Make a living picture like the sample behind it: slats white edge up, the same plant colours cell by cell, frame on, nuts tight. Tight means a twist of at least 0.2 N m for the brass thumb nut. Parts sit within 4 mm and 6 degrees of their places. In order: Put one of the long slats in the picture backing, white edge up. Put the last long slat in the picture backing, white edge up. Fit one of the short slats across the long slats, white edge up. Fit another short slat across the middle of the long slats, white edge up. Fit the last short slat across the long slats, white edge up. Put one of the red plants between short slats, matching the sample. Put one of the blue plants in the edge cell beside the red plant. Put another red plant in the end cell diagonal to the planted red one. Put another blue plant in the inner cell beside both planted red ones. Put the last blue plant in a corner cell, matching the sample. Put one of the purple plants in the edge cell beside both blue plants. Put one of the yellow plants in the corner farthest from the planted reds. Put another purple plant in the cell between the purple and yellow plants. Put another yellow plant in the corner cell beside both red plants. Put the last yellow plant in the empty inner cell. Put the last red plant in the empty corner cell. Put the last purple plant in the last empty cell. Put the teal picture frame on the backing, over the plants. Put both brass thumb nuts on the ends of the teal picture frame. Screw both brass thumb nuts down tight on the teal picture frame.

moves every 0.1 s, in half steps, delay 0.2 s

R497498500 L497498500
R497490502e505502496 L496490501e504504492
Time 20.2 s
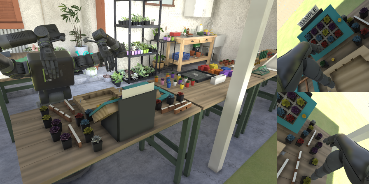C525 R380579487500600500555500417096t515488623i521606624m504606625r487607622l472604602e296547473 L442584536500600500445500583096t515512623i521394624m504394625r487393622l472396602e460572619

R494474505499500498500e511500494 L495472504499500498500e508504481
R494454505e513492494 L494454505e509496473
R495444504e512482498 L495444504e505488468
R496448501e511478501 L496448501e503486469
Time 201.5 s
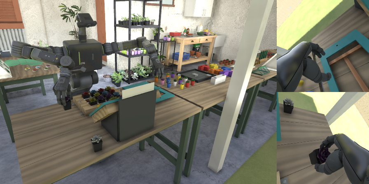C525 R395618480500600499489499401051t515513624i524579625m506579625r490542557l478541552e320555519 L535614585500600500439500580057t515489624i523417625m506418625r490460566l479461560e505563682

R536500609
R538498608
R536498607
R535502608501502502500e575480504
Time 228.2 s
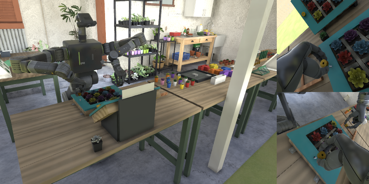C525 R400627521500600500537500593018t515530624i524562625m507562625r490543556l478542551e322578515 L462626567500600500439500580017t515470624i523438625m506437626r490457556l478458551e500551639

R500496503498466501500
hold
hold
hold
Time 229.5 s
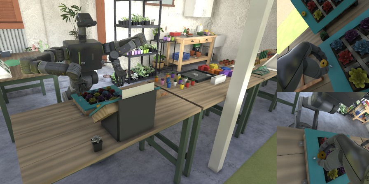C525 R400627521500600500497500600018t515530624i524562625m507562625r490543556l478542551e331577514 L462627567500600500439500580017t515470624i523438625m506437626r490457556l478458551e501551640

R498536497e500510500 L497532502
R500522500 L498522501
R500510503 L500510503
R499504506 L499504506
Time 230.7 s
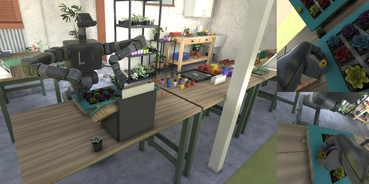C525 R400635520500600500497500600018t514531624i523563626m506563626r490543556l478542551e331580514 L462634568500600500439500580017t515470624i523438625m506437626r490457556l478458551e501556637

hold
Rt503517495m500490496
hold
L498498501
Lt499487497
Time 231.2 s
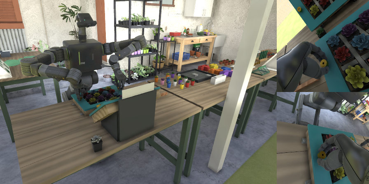C525 R400635520500600500497500600018t515531624i523563626m506563626r490543556l478542551e331580514 L462634568500600500439500580017t515470624i523438625m506437626r490457556l478458551e501556637

hold
L498496501
hold
hold
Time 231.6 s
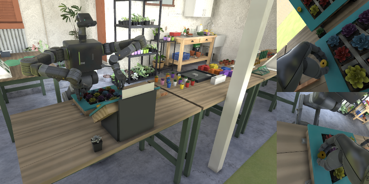C525 R400635520500600500497500600018t515530624i523563626m506563626r490543556l478542551e331580514 L462634568500600500439500580018t514470625i523438625m506437626r490457556l478458551e501556637

R498504501 L498504501
R498508501500506500500 L498508501500508500500
R498508501499546498500 L498508501500542500500
R498502501499588498500e422500511 L500502503500578500500e519498569
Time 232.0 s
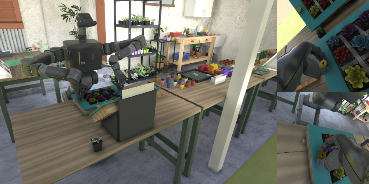C525 R400635520500600500497500600018t515530624i523563626m506563626r490543556l478542551e331580514 L462635568500600500440500580018t514470625i523438625m506437626r490457556l478458551e502557637

R497500500500608500500 L498498504500598500500t501486496
R499500498500606500500 L498498504500598500500t502483495i499506499m500509496e504476556
R499500498500592500500 L498498501498584501500t502482494i499507498m500511495e492460529
R499498498500572497500 L498498501498564501500i499508498
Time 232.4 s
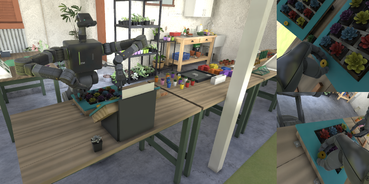C525 R400636520500600500551500586018t515530624i523563626m506563626r490543556l478542551e315580517 L462635568501600501488499599017t514470625i523438625m506437626r490457556l478458551e504555650

R499500498500560497500 L498498501500552500500t501483494
R499500498499556498500t500517495 L500498500500548500500t500486495i499506498m500509496e497492500
R499498498500556500500e466486515 L500498500500550500500t500487496i499505498e516538510
R499500498500562500500 L498498501500554500500i499504499m499508497e528584516
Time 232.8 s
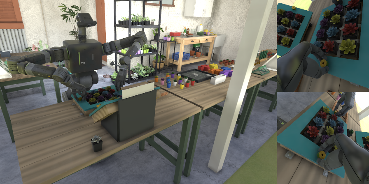C525 R400636520500600500586500552017t516530624i523563626m506562626r490543556l478542551e305579521 L462635568500600500532500595017t515470624i523438625m507437625r490457556l478458551e502548650

R499500498498568501500 L498498501500562500500t501486496e528602513
R497500500498570501500 L498496501498564501500e520598502
R497500500500572500500 L498496501498568501500e510580487
R497500500499576498500 L498498501500570500500
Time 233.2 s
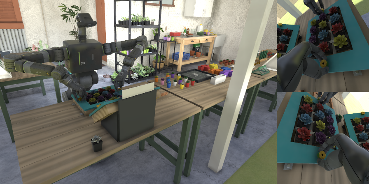C525 R400636520499600500599501517017t515530624i523563626m506562626r490543556l478542551e300577523 L462635568500600500560499580018t515471624i523438625m506438625r490457556l478458551e506561653

R497500500499580498500 L497498500500572500500
R497500500500584500500 L497498500500576500500
R499500498500590500500 L498498501499582498500t500485496i500506498e484514436
R499500498500598500500 L497498500499590498500t500483495m500509497
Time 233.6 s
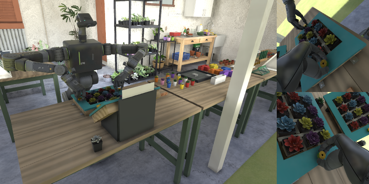C525 R400636520500600500594500466017t515530624i523563626m506562626r490543556l478542551e299576524 L462635568500600500590500543018t515471624i523438625m506438625r490457556l478458551e507574647

R499500498500610500500 L497498500499598498500t500481494i499507498m500509496
R499500498500616500500 L497498500500604500500e464502413
R499500498498618501500m500493497 L497498500502608499500e456486410
R497500500498618501500e629492479 L497496500500608497500
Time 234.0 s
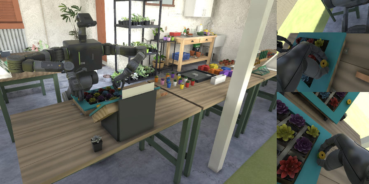C525 R400636520500600501553500415017t515529625i523562625m506561626r490543556l478542551e311578518 L462635568500600500599500483017t516471624i524439625m506438625r490457556l478458551e503577633

R498500501500620503500e625460490 L496496501500608497500e454486424
R497498500500602503500e601444499 L496496501499608498500e454474437
R497498500500562503500 L496496501499610498500e456462445
R496498501t505520494i499493497 L496496501499594498500e463458460
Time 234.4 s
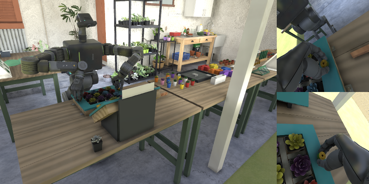C525 R400636520501600500474500403017t513528625i523561625m507561625r490543556l478542551e335576514 L462635568499600500561501421017t516471624i523439625m506438625r490457556l478458551e495575617

L496496501500556497500
Lt498481494m500508497
hold
hold
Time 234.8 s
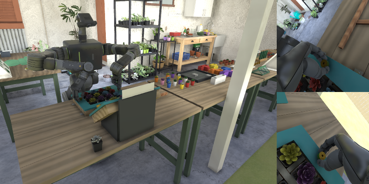C525 R400636520500600499449500414018t513528625i523561625m507561625r490543556l478542551e342572514 L462635568499600500504500400017t517471624i523438626m506438625r490457556l478458551e488569609

R497496500t503512497i499495499m499496499e500488500 Lt498489497i500504499m500505498
R497494500t500502500i500499500m500499500e504482502 L497492502t500498500i500501500m500501500
R497486500t500499500i500501500m500501500e501480502 L497484502t500501500i500499500m500499500
R498478501500492500500t500499500i500502500m501502500 L498478501499492498500t500501500i499498500m500498500
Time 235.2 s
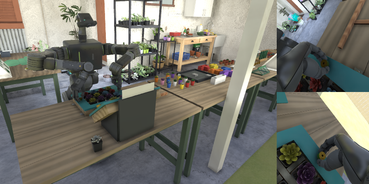C525 R400636520500600499449500414018t513528625i523561625m507561626r490543556l478542551e342571514 L462635568499600501504501400017t517471625i524438626m506438625r490457556l478458551e488569609

R497482502500454500500t500499500i500503500m500503500 L498482501499454498500t499501499i499498499m500498499e509494511
R498490501500414500500t500499500i500503500m500503500 L501490502499414498500t500502500i500498500m500497500e524500530
R500498503501390502500t501496499i500505500m500506499r500498502l500499502 L502498503499390498500t499504500i500495500m500494500r500502502l500501502e536506545
R500500503501386502500t501498499i500505500r500499504 L502500503500384500500t499503500r500501504l501503503
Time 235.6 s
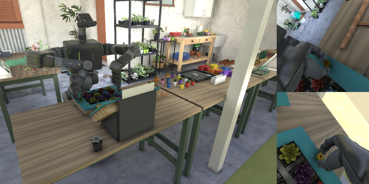C525 R400633520500600499459500409023t513525625i523563625m507563626r490543556l478542551e340567514 L461632568499600500515500401021t517473625i523436626m507436625r490457556l478458551e489568610

R500498503500384500500t501500499m500504500r500498507l501498506 L501498502500384500500i500497500r500502507l501502505e546504571
R498498504499384498500t501501500l501499503 L501498502500386500500t499500500l500501503
R500496503499392498500t501501500r500500504l501498503e395510535 L500498503498394501500r500500504l500500502e541492583
R500496503500400500500i500501500r500500502l501499503 L500498503498400501500r500500502l500500502
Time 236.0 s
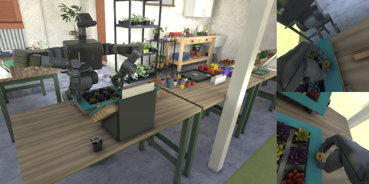C525 R400633520499600500535501406031t514523624i523568625m507569625r490542560l478541554e318567517 L462632567500600500580500441030t516476625i523431626m507431625r490459560l479461554e497569622

R501496502502410499500r500500502 L501498502497410500500r500500502
R501498502502416499500l500500502 L502500503500418500500e521486571
R500498500502422499500r500499501l500500501 L500498503498424501500r500500502l500500502
R500498500502426499500r500499501l500500501 L500498503500426500500r500501501e508468555
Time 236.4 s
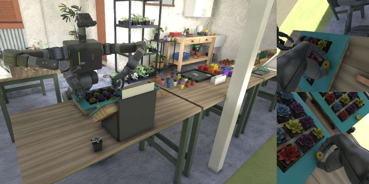C525 R399633520499600499587501451031t515524624i523569625m507570625r490541564l479539558e301569523 L462632567500600500600500507030t516476625i523431626m507430625r490459564l478461557e504567638

R500496500500426500500 L500498503500426500500
R500496500499426498500r500500501e515522490 L498496501500426500500
R500496503499430498500e518534488 L498498501497430500500
R500498503502444499500 L498498501499444498500
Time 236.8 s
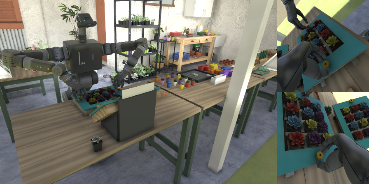C525 R400633520499600500600501502031t515524624i523569625m507570625r490540566l479539559e300570524 L462633568500600501583499556030t516476625i523431626m507430625r490460566l478461559e506562649

R500498503502456499500e521526488 L498498501500458500500e479440493
R500498503500462500500 L498498501500464500500
R500500503500464500500 L500498503500464500500
R500498503500466500500 L500496503500464500500e460430476
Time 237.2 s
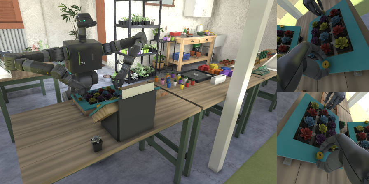C525 R400633520500600500591500541031t515524624i523569625m507570625r490540566l479539559e304575521 L462632567500600500554500584030t516476625i523431626m507430625r490460566l478461559e503550651

R498498501500464500500 L500496503500464500500e468450479
R498498501497458500500 L498500504501458502500e499500498
R501498502498450501500 L497500502501450502500e531550516
R502498503498446501500 L501498502498444501500e541576519
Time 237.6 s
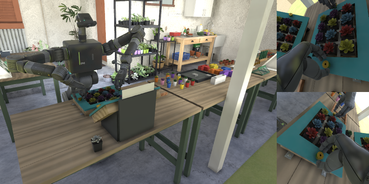C525 R400633520500600500578500563031t515524624i523569625m507570625r490540566l479539559e308577519 L462632568501600500532500595030t516476625i523431626m507430625r490460566l478461559e496537647

R502496503500444500500 L504496499497442500500e529562505
R498498501500430500500 L503496500499428498500
R498500501500408500500 L498496501500408500500
R498500501498392501500e597496487 L497498500500392500500e474500410
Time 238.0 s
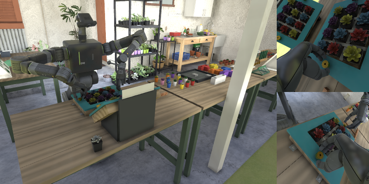C525 R400633520500600500550500586031t515524624i523569625m507570625r490540566l479539559e317578516 L462633568500600500496500600030t516476625i523431626m507430625r490460566l478461559e502548650

R500500503498386501500 L500500500500384500500
R500496500498386501500e590488497 L498498501500384497500e449492388
R500498503498384501500e584470502 L498498504502384499500
R500496503498384501500e576438508 L497498502502384499500
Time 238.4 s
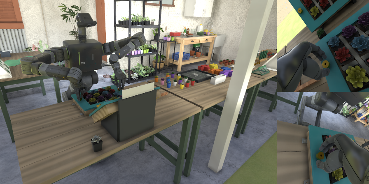C525 R400633520501600500483500598031t515524624i523569625m507570625r490540566l479539559e334578514 L462632567499600500432500574030t516476625i523431626m507430625r490460566l478461559e498550635

R500496503498384501500e567430513 L498500504503382500500
R500504503498414501500e546448512 L498508504503412500500
R500516503500456500500 L500516503500454500500
R498518501500488500500 L500518503
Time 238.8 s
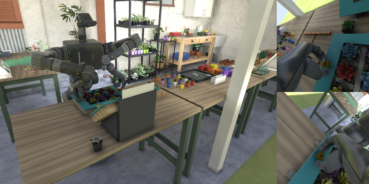C525 R400633520500600500417500556031t515524624i523569625m507570625r490540566l479539559e349568515 L462632567500600500400500502030t516476625i523431626m507430625r490460566l478461559e489552616

R498510501 L500510503
hold
hold
Ri500501500m499499500 Lt499498500i500501500m500501500
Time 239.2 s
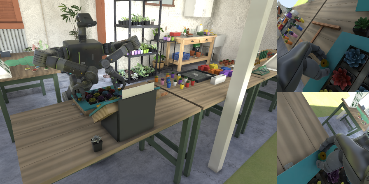C525 R399636520500600500408500538031t515524624i523569625m507570625r490540566l479539559e352566516 L462635568500600500402500482030t516476625i523431626m507430625r490460566l478461559e487555613

R501498504t500505500i500496500m499495500 L501498502t499494500i500506500m500505500
R502498506 L503500500t500494500
Rm500495500 Lt500494500i500506500m500506500
Rt500504500i500496500m500495500 Lt500499500i500506500m500506500
Rt500499500i500496500m500495500 Li500504500m500503500
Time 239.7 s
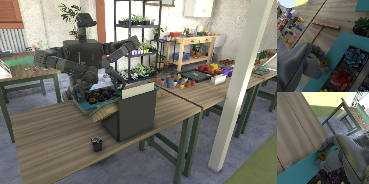C525 R400636520500600500408500538024t515527624i523567625m506566625r490540566l479539559e352567516 L462635567500600500402500482022t515472625i523435626m507434626r490460566l478461559e487555613

Ri500496500m500499500 L500498503t501491497i500503498m500503498
Rt500503499i500499500m500498499 Lt502484495i499505497m499505497r500500497l501500498
R501498502500508500500t501511498i500497499m500495498r500500498l500500499 L500498503500508500500t502479494i499508497m499507496
R501498502500546500500t501516496i499494498m500492497r500500497l501500497 L501498502500546500500t502481495m499508497r500500497l501499497
R500498503500586500500t501512497i499495498m500493497e469510494 L501496502500586500500t501482495r500500497e526478546
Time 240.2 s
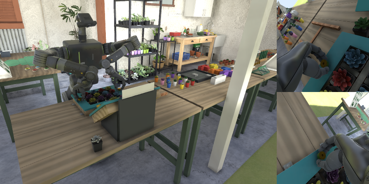C525 R400636520500600500408500539020t515528624i524563625m506562626r490540566l479539559e352567516 L462636567500600500402500483018t515470624i524438625m506436625r490460564l479461558e487555613

R500496503500610500500t502512497i499494498m500493497r500500497l501501497 L502496503500610500500r500500497l501500498
R500496503500616500500t502514496m500492497r500500497l501500497e435506493 L501498504499618498500t501482494r500500497l500500498e543480583
R500496503500618500500t502516496i499493498 L501498504499618498500
R498496501500616500500t503517495m499491496r500500497l500500498e410502500 L501496502500616500500r500499497l500500498
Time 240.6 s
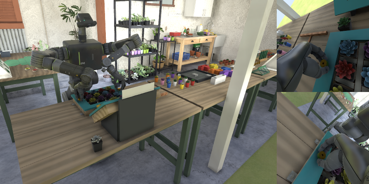C525 R400636521500600500436500577018t514529624i524563625m506562625r490540563l479539556e347568515 L462636567499600500405499530017t516470625i524439625m506437625r490460561l479460556e492552620

R498496501500616497500l500500498 L501498502500616500500e542504607
R500496503500612497500r500501497 L502498503498616501500t500482494l500499498
R500496503500600497500i499492498l500501498e410496516 L502498503497602500500e511480568
R500496503500584500500 L500498503498586501500i498508497r499499499
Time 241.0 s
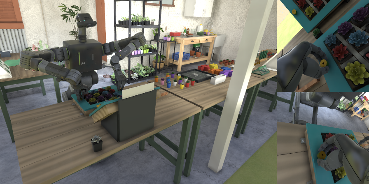C525 R400636520499600500512500599017t514530624i524563625m506561625r490540559l479539554e330569515 L462636568500600501456499590017t516470625i524439625m506437625r491460558l479460553e501551640

R500496503500576500500r499501498 L500498503500578500500
R500496503499560498500 L501498502498562501500l500499499
R500496503500544497500r499501499l500501499e464490513 L503496500497544500500t500484495r500499499e482470487
R500496503499534498500 L502496499497534500500
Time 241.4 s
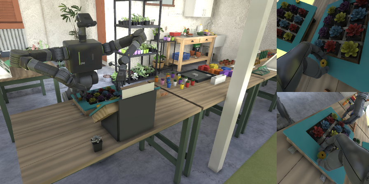C525 R400636520499600500573500568017t515530624i524562625m506561625r490541557l479540552e311568519 L462636568500600501525499597016t515469624i524438625m506437625r490459557l478459552e497540646

R500496503500534500500 L502498499498534501500
R500496503500534500500 L503496500500534500500e542586530
R500496503500534500500 L501496502500534500500
R500496503498534501500 L500496500500536500500t498482495r500499500e527572517
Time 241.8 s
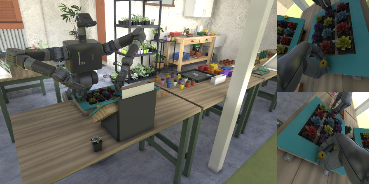C525 R400636520500600500586500550017t515530624i524562625m506561625r490542556l478541551e308567520 L462636568500600500545500589017t516470624i524439625m506437625r490458556l478458551e500545648

R500496503498544501500 L500496500500546500500e523582510
R500498503500556500500 L501496502498558501500e517588496
R500498503500562500500 L501496502498564501500
R498496504500564500500e488498507 L500496500500566500500
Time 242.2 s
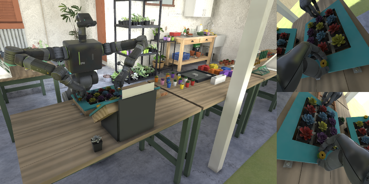C525 R400636520499600500598501521017t515530624i524562625m506561625r490542556l478541551e304563523 L462636568500600501570499571017t515470625i524439625m506437625r490457556l478458551e507565651

R498496504500566500500e484522502 L500496500499566498500
R500498503500568500500e490540497 L500496500499566498500e496516473
R500498503500568500500e504540492 L500496500500568500500e493510472
R500496503500580500500e522538485 L500498500500580500500
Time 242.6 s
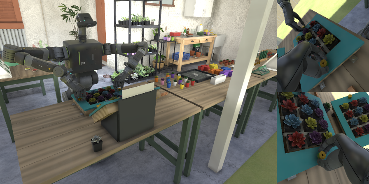C525 R400636521500600500598501483017t514530624i524562625m505561625r490542556l478541551e301564524 L462636568500600500592500538017t515470625i524439625m506437625r490457556l478458551e507571646

R500496503500592500500 L500498500502594499500
R500496503498604501500 L500496500502606499500
R501496502498612501500e609490464 L500496500502612499500e454502404
R501496502498618501500t504517495i498492497m500492497r500501499l500501500 L500496500502616499500e449488410
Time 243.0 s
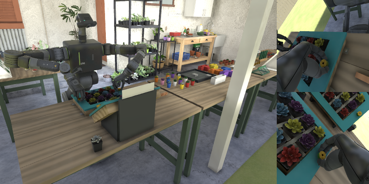C525 R400636520500600501569501428017t514530624i524562625m505561625r490542556l478541551e309570519 L462636568500600499597500477017t515470625i524438625m506437625r490457556l478458551e502575629

R500496503498618501500 L498496501502618499500
R500496503498618501500e624500485 L498496501502618499500e452490433
R500498503500616503500e617474499 L498496501502618499500t498483494m501508496e455468447
R500496503500588503500e589462506 L497496502500590497500e464462462
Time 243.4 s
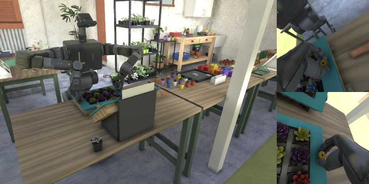C525 R400636520501600500497500400017t515530624i524562625m506561625r490543556l478542551e333570514 L462636567500600500551500414017t515469625i524438625m506437625r490457556l478458551e492573614

R500494503500546503500 L497496502500546497500
L500496503502514499500
hold
R501496502500502500500
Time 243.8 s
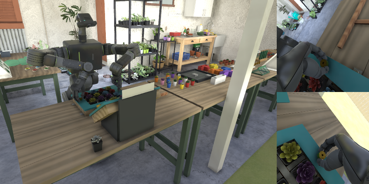C525 R400636521500600500449500414017t515530624i524563625m506561625r490543556l478542551e344565515 L462636567500600500504500400017t515469624i524438625m507436625r490457556l478458551e488568609

hold
hold
R500494503t503512497i499494498m500494498e501490502 L498494504t499488497i499506499m499506498
R500490503t501504499i500498499m500498499e507480505 L498490504t500497499i500502499m500502499
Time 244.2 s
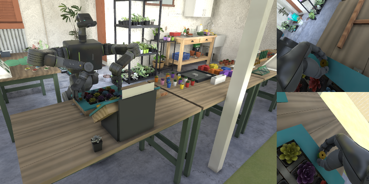C525 R400636520500600500449500414017t515530624i524563625m506561625r490543556l478542551e344565515 L462636567500600500503500400017t514469624i524438625m507436625r490457556l478458551e488568609

R500482503t500499500i500501500m500501500e505474506 L498482504t500501500i500499500m500499500
R501476502500492500500t500499500i500501500m500501500e497472505 L498476504499492498500t500501500i500498500m500499500
R498480501500454500500t500498500i500502500m500502500e471474505 L500478503499454498500t500501500i500498500m500498500
R498494501500414500500t500498500i500502500m500502499e432492501 L500492503500414500500t500502500i500498500m500497500
